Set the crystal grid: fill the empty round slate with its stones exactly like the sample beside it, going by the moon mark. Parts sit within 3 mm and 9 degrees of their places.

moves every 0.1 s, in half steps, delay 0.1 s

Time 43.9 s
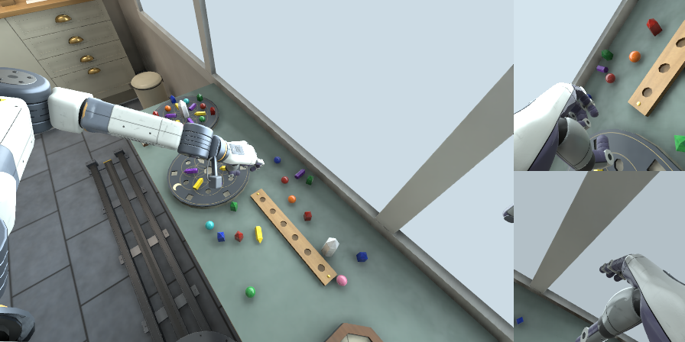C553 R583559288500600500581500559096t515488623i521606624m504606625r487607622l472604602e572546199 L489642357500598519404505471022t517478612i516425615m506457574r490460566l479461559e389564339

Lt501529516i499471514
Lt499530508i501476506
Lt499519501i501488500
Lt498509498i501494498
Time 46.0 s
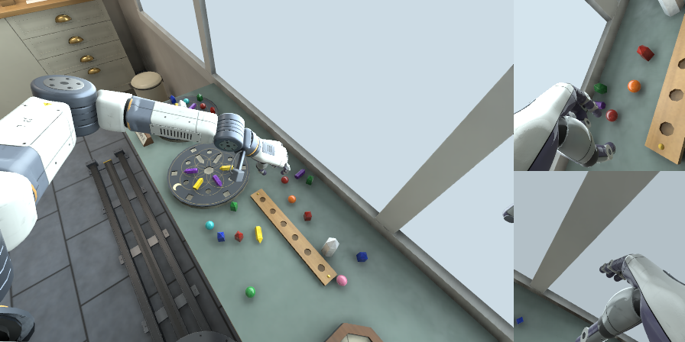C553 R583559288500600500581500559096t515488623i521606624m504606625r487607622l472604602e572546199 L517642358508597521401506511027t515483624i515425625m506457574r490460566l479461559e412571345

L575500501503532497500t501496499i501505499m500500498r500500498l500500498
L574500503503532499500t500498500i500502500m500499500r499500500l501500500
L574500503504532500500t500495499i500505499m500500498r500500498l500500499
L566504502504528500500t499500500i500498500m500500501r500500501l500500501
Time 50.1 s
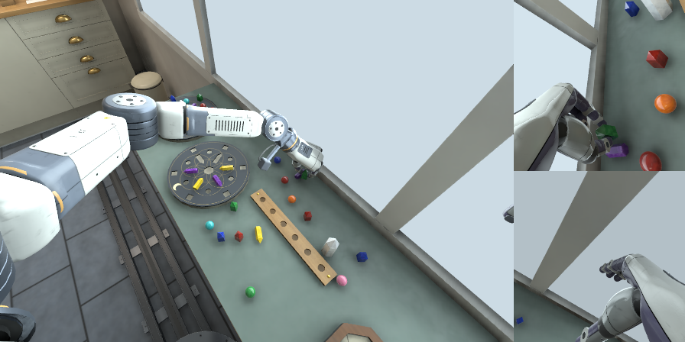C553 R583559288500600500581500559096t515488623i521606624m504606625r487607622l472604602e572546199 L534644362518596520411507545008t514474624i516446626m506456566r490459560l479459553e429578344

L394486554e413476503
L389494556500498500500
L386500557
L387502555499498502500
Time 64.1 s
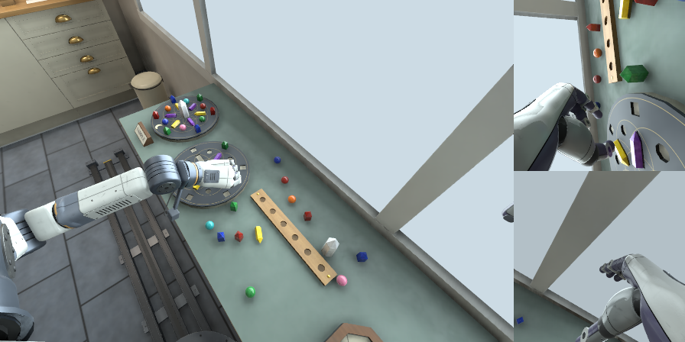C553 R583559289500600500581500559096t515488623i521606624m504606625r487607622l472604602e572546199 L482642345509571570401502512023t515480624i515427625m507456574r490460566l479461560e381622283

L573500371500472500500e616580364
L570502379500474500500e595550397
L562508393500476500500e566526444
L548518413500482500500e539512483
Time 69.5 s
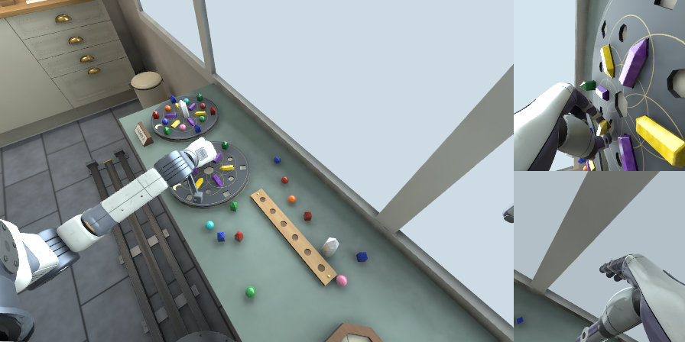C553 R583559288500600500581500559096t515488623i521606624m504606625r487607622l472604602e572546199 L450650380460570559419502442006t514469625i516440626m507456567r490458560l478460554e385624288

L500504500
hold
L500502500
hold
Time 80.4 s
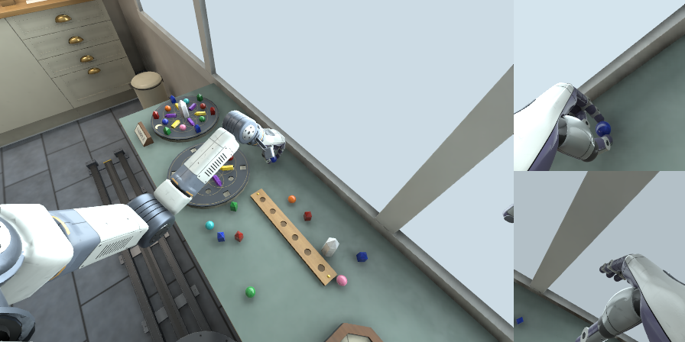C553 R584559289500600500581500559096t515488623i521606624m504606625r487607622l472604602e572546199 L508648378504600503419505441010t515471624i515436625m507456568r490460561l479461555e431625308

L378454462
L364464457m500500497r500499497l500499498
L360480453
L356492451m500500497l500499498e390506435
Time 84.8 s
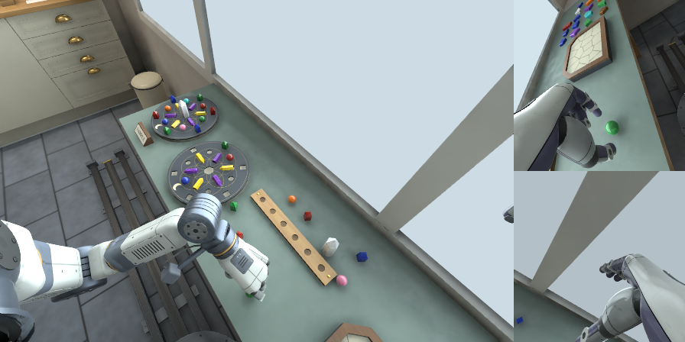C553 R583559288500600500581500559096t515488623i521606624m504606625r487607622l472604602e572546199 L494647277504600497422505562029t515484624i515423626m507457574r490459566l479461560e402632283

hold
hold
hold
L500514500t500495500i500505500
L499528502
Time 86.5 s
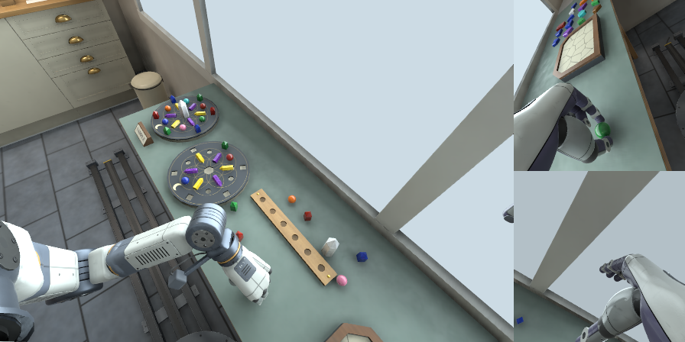C553 R583559288500600500581500559096t515488623i521606624m504606625r487607622l472604602e572546199 L494653276504600497422505563011t515473624i516438625m507456572r490459564l479461558e400632281

L497486518i501510497m500500497r500500497l501500497
L493472542500498500500m500500497
L484458569500494500500m500500497r500500497e501490537
L479448599500490500500m500500497r500500497l500500498e499484549
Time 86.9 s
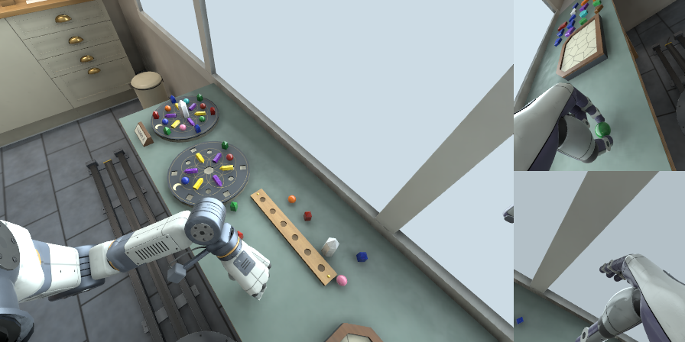C553 R583559288500600500581500559096t515488623i521606624m504606625r487607622l472604602e572546199 L492648284504600497421505561011t515473624i515438625m507456568r490460560l480461554e400631286

L473446620500488500500e499478559
L471454637500488500500m500500497r500499497l500499498e497472565
L469468642500488500500e496472561
L471484643500488500500e496472554
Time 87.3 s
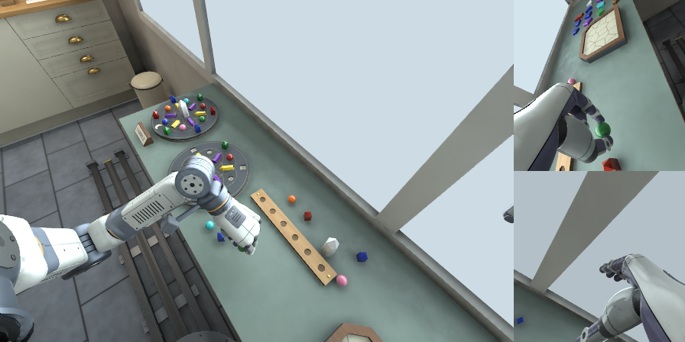C553 R583559288500600500581500559096t515488623i521606624m504606625r487607622l472604602e572546199 L487639310505600497416506554011t515473624i515438625m507456565r491459557l479460552e399626298

L469498642502486501500m500499498r499499499l500499499e498472551
L469510642502486501500e501474548
L469522642502486501500e506474545
L474532631500488500500r500498499l500499499e510478540
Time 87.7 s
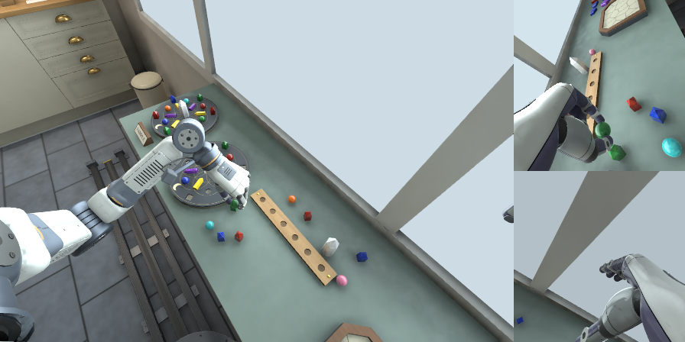C553 R583559288500600500581500559096t515488623i521606624m504606625r487607622l472604602e572546199 L481640339505600497412506546011t515473624i515438625m507455563r490458556l479459551e400621307

L476538613500490500500e515480534
L482536587502492501500
L489528558
L494522532
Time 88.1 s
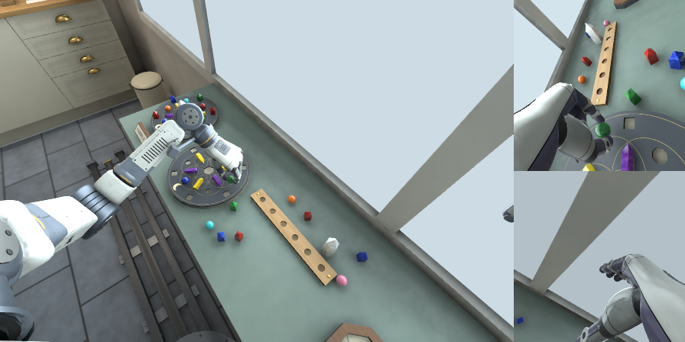C553 R583559289500600500581500559096t515488623i521606624m504606625r487607622l472604602e572546199 L477646357505600497409506541011t515473624i515438625m507455563r490457556l478458550e402618313

L498516512502498501500
L499510504
L500506500
L499504502
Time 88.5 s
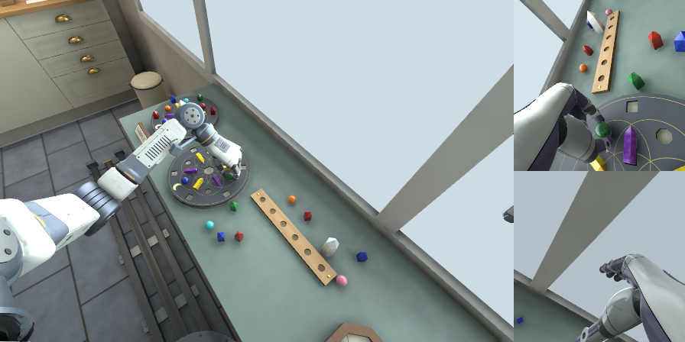C553 R583559288500600500581500559096t515488623i521606624m504606625r487607622l472604602e572546199 L477649359505600498409505540011t515473624i515438625m507455563r490457556l478458550e403618313

L500502500
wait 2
L500498500t501494499i501505499
Lt500501500i500501500
L500496500t500502500i500498500
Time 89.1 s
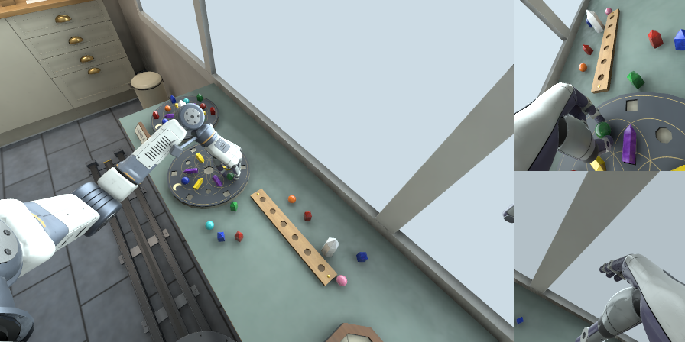C553 R583559288500600500581500559096t515488623i521606624m504606625r487607622l472604602e572546199 L477649359505600498409505540013t516474624i515437626m507455563r490457556l478458550e403618313

L500494500t500504500i500496500
L500490500t500510500i500488500m500500502r500501502l500501501
L503484499t500510500i500487500m500500504r500504504l500501503
L510472495t500506500i500491500m500500506r500501505l501502506
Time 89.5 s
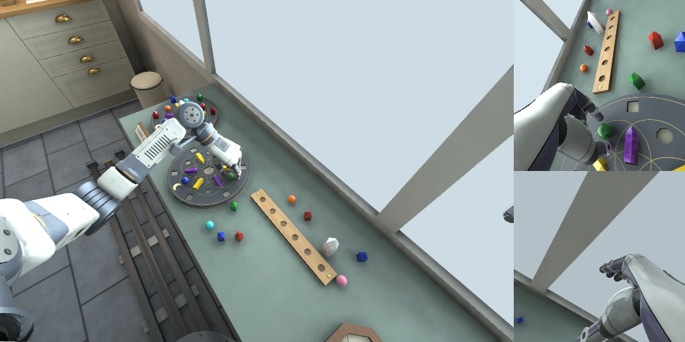C553 R583559288500600500581500559096t515488623i521606624m504606625r487607622l472604602e572546199 L477647359505600498409505541026t515482624i515427626m507455565r490458557l478459552e403617314

L525462490m499500506r500501503l500501504
L550462481m499500506r500500506
L575470471m500501505l500500502
L600484461r500501505
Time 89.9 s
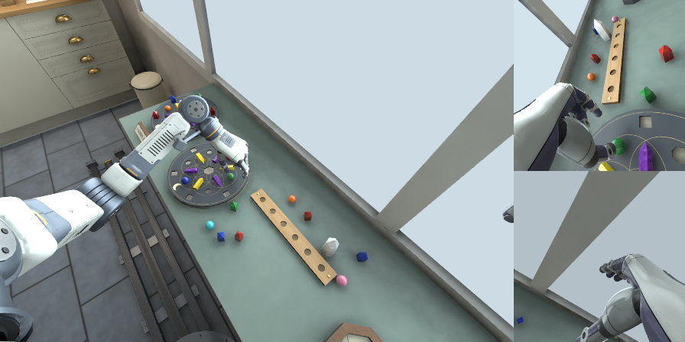C553 R583559288500600500581500559096t515488623i521606624m504606625r487607622l472604602e572546199 L486640356505600498409505541029t515483624i515424626m506456572r490460564l478460556e408617316

L618496455m500501502r500500502
L626508452l500500502e591518496
L626516452e594516489
L610526458
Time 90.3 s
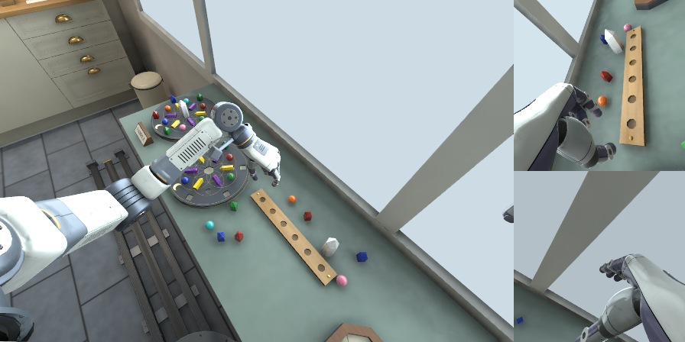C553 R583559288500600500581500559096t515488623i521606624m504606625r487607622l472604602e572546199 L510641346504600498409505541028t515483624i515424626m506457574r490460566l478460558e425620316

L593530465l501500501
L563528475
L541522483
L518512492
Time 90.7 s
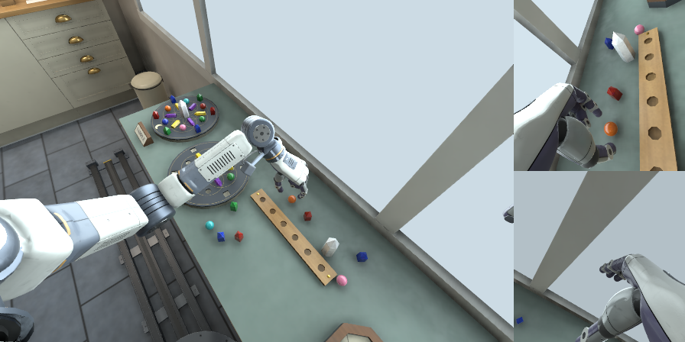C553 R583559288500600500581500559096t515488623i521606624m504606625r487607622l472604602e572546199 L525647340505600498409505541028t515483624i515424626m506457574r490460566l479460559e435621314

hold
hold
hold
hold
L499514502t500495500i500505500
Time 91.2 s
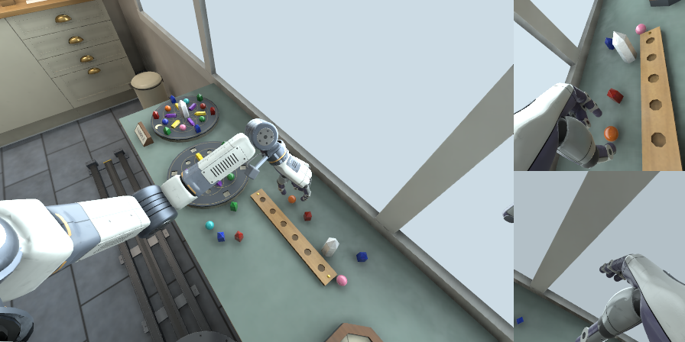C553 R583559288500600500581500559096t515488623i521606624m504606625r487607622l472604602e572546199 L525647340505600498409505540028t515483624i515424626m506457574r490460566l479460559e436621313

L497526501
L498530499t500495500i500505500
L500524500t500496500i500506500
L500514500t500496500i500506500
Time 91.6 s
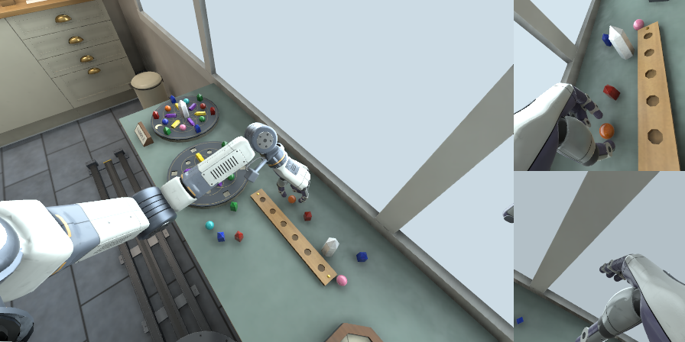C553 R583559288500600500581500559096t515488623i521606624m504606625r487607622l472604602e572546199 L525652341505600498409505540020t516478624i515429626m506457574r490460566l479460559e435622312

L500508500t500496500i500506500
Lt500496500i500506500
Lt499496500i500506500
Lt499496500i500506500
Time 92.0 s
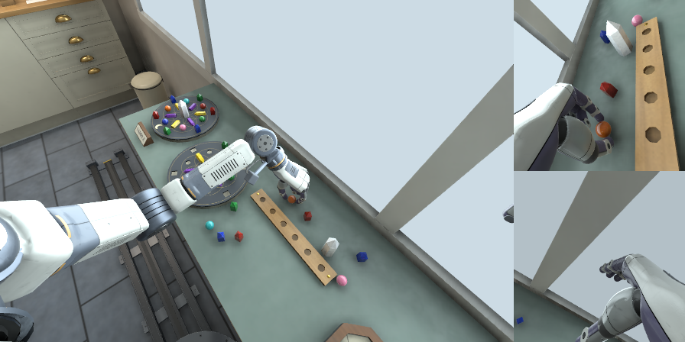C553 R583559288500600500581500559096t515488623i521606624m504606625r487607622l472604602e572546199 L525653341505600498409505541013t515474625i516436626m506457574r490460566l479460559e435622312

Lt500499499i500503499
Lt501495499i501507498m500500499r500500499
Lt501490497i501510496m500500497r500500497l500500497
Lt501488497i501510497
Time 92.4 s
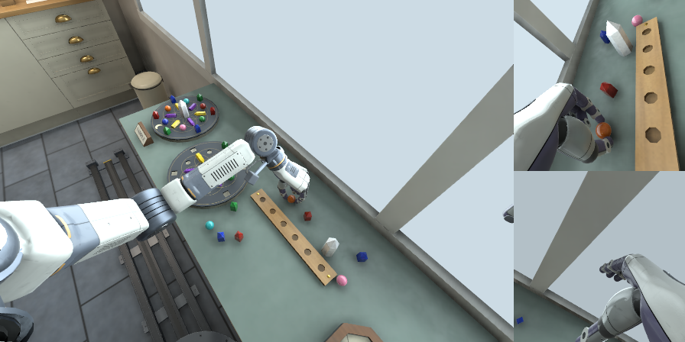C553 R583559288500600500581500559096t515488623i521606624m504606625r487607622l472604602e572546199 L525653341505600498409505541012t515474624i516438625m506457573r490460565l479460559e435622312

L495494502t501487497i501510497m500500497r500500497
L485484507m500500497r500500497l501499498
L462472515i502511497m500500497l501499498
L437460525m500500497r500500497l500499498
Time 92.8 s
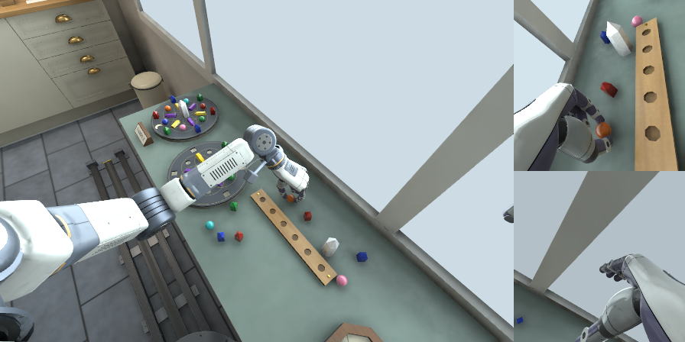C553 R583559288500600500581500559096t515488623i521606624m504606625r487607622l472604602e572546199 L523651341505600498409505541011t515473624i515438625m506456570r490460562l479460556e433621313

L411452537
L390452546m500500497r500500497l500500498e428486520
L378464550e420484512
L374480550e418484507
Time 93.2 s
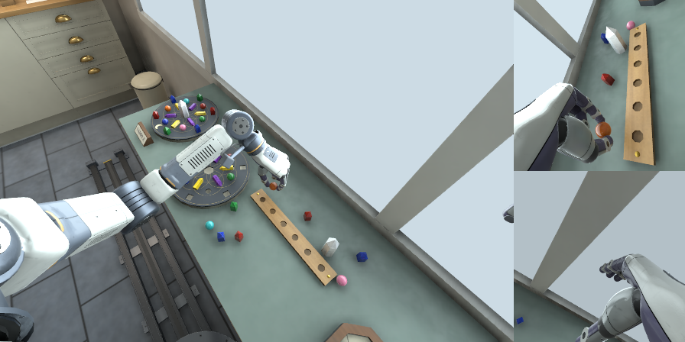C553 R583559288500600500581500559096t515488623i521606624m504606625r487607622l472604602e572546199 L502642350505600498409506540011t515473624i516438626m506456566r491460558l479459553e418619316

L373492552m500500497r499499498l500499498
L373498552
L375498553
L375500553m500499499r500498499
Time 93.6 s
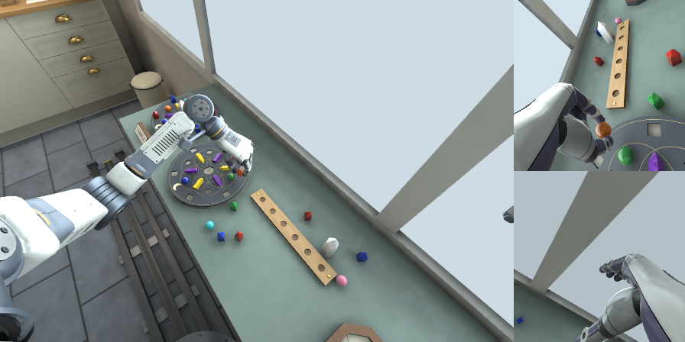C553 R583559288500600500581500559096t515488623i521606624m504606625r487607622l472604602e572546199 L479640360505600498409506540011t515473624i516438626m506456564r490459557l478458551e402615316

L373506552
L376514551
L383522549
L400530543
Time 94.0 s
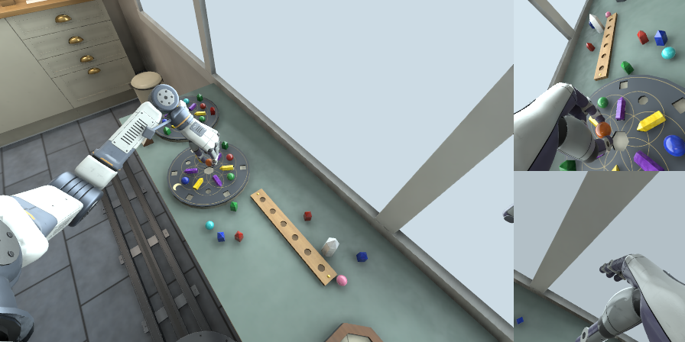C553 R583559288500600500581500559096t515488623i521606624m504606625r487607622l472604602e572546199 L454642370506600498409506540011t515473624i516438626m506455563r490457556l478458551e391610316

L423530533
L450526519
L472518511
L488514504
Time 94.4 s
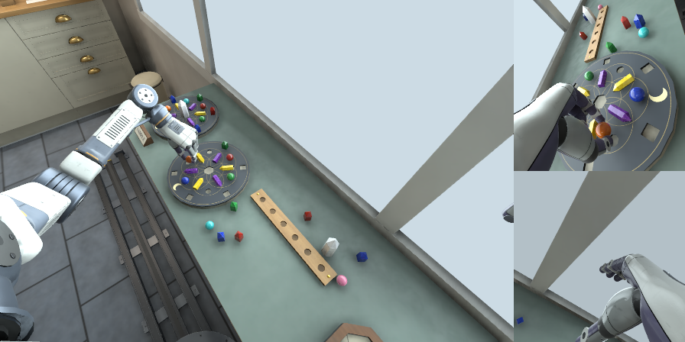C553 R583559288500600500581500559096t515488623i521606624m504606625r487607622l472604602e572546199 L439648376505600498409506540011t515473624i516438626m506455563r490457556l478458551e388608316

L497510503
L500508500
L500504500
hold
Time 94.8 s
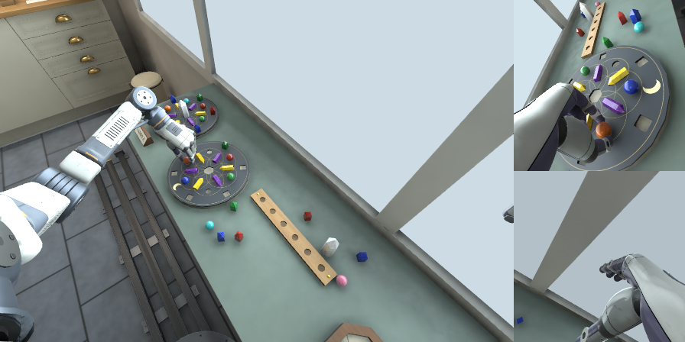C553 R583559288500600500581500559096t515488623i521606624m504606625r487607622l472604602e572546199 L439649377505600498409505540011t515473624i516438626m506455563r490457556l478458551e388608316

hold
Lt501492498i501508497
L500498500t500497499i500503499
L500496500t500501500i500499500
L500494500t500503500i500497500
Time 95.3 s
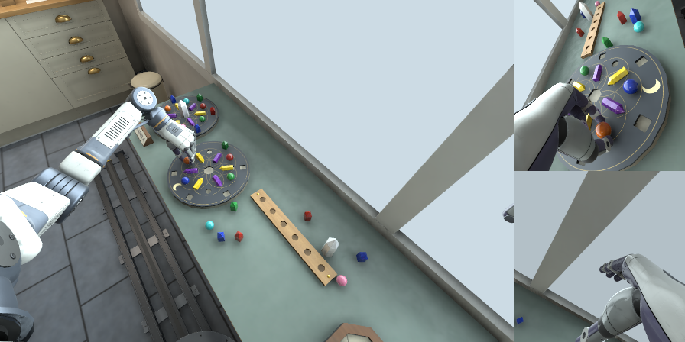C553 R583559288500600500581500559096t515488623i521606624m504606625r487607622l472604602e572546199 L439649377505600498409505540013t515474624i515437625m506455563r490457556l478458551e388608316

L500490500t500505500i500495500
L501482498t500513500i500485500m500501505r500500503l501502502
L509468493500498500500t500508500i500488500m500502507r500501504l501502505
L522454483500494500500m500501509r500502507l500501504
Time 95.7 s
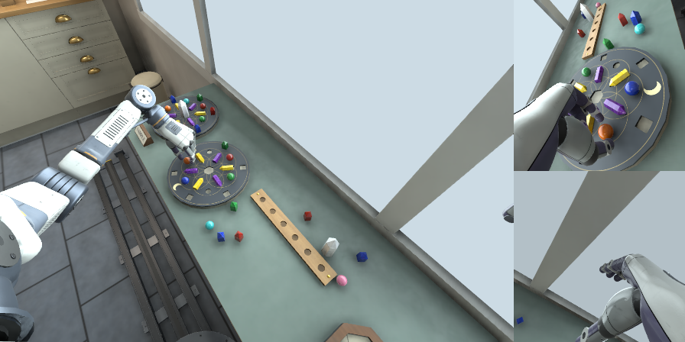C553 R583559289500600500581500559096t515488623i521606624m504606625r487607622l472604602e572546199 L439645376505600498409505540028t515484624i516425626m506457567r490458558l479460553e387607316

L543444465500486500500m500500506r500501504l500501503e498516482
L563444447500478500500t500499500m500499504r500499503e503528471
L585454430500472500500r500500502l500500502e508538462
L600464416498466499500l500500502e514542458
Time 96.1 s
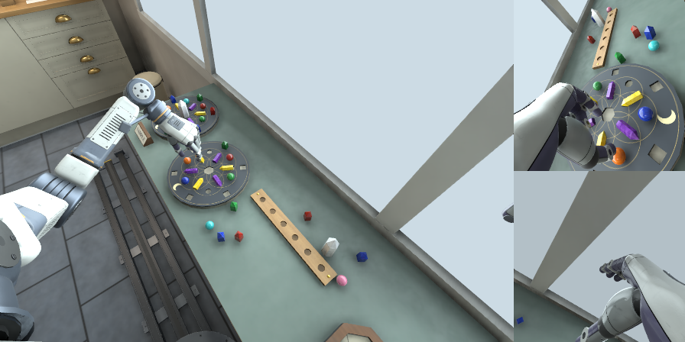C553 R583559288500600500581500559096t515488623i521606624m504606625r487607622l472604602e572546199 L449636369505600499405505530029t515484624i516423625m506456573r490458563l479461556e387612311

L608480408498464499500i499500500m500500501r500500502e523546457
L610492407498464499500r500500502l500500502e529546458
L610498407500464500500e537544459
L609498411501462498500r500501501e546542464
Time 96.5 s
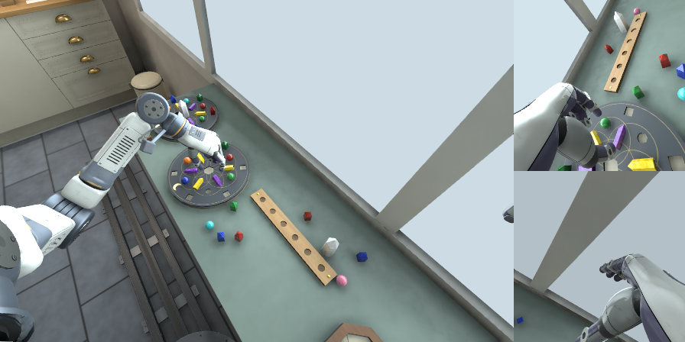C553 R583559288500600500581500559096t515488623i521606624m504606625r487607622l472604602e572546199 L470632350505600500400505506029t515483624i515423625m506456574r490459565l478461558e393620303

L609498411499462497500l501500501e558544466
L608500408499464497500e570544467
L608500408500464500500e584542464
L610500409500464500500e597538460
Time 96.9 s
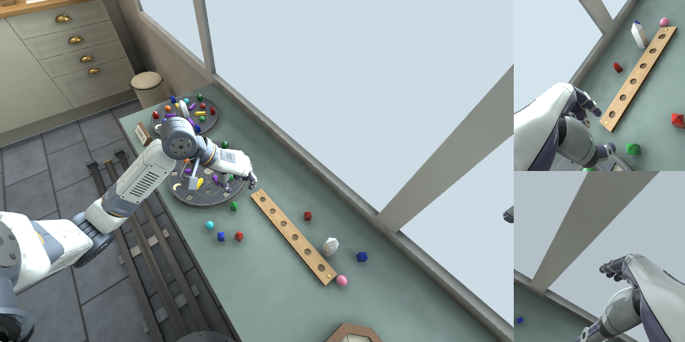C553 R583559289500600500581500559096t515488623i521606624m504606625r487607622l472604602e572546199 L494632330505600501403505477029t515483624i515423625m506456574r490460566l479461560e407629296

L609500411500462500500e608534453
L609500411500462500500
L609500411500464500500e605514467
L610500409500464500500e594496501
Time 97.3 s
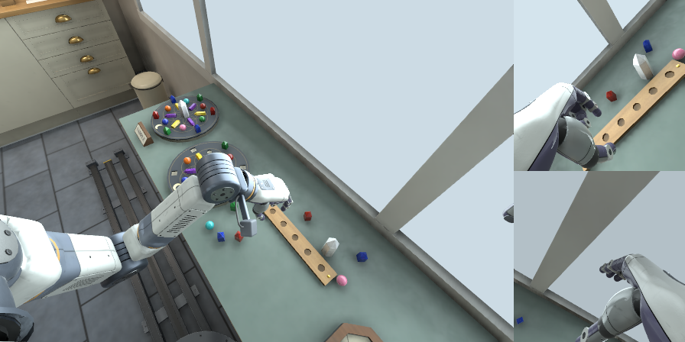C553 R583559288500600500581500559096t515488623i521606624m504606625r487607622l472604602e572546199 L517632311504600502412505453029t515483624i515423625m506456574r490460566l479461560e429634287

L607502410500464500500e593480527
L607506410501464498500e603472533
L603518415501464498500e605474506
L595528420500468500500e597484464
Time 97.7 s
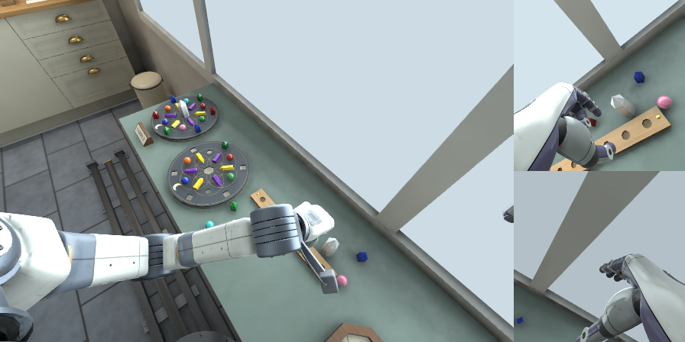C553 R583559289500600500581500559096t515488623i521606624m504606625r487607622l472604602e572546199 L538634294504600504426505433029t515483624i515423625m506456574r490460566l479461560e449630291

L577538433500474500500e571492444
L555544450500482500500
L532546473501490498500
L515544489498494499500
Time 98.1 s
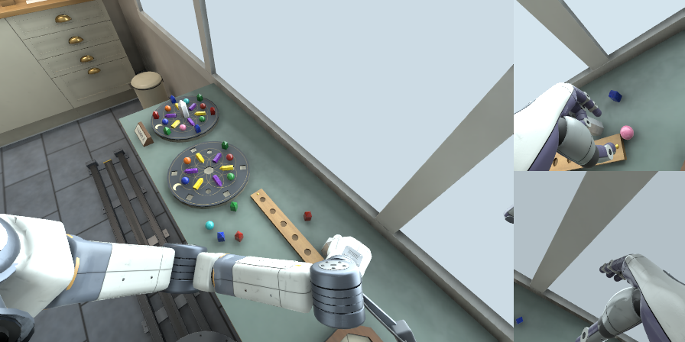C553 R584559288500600500581500559096t515488623i521606624m504606625r487607622l472604602e572546199 L550642283503600505436505423029t515483624i515423625m506456574r490460566l479461560e459629282

L503536497498498499500
L501524498
L500512500
hold
